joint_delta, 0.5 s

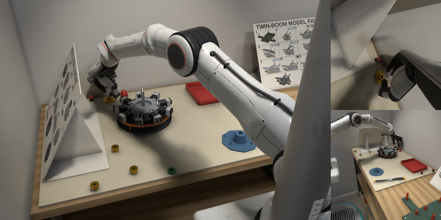R joints -21 62 48 -28 34 -9, 896 282 35, 18 -26 -95, 87 49 3, 17, tips 24 39 154, 24 94 156, 9 62 106, -14 57 94, -30 55 85. Torso joints 508. Base. Camera -248 370 628, 82 -24 -52, -29 -96 -2

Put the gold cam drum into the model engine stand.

R500516501495481517501t500500501i500500500m500500500r500500499l500501500
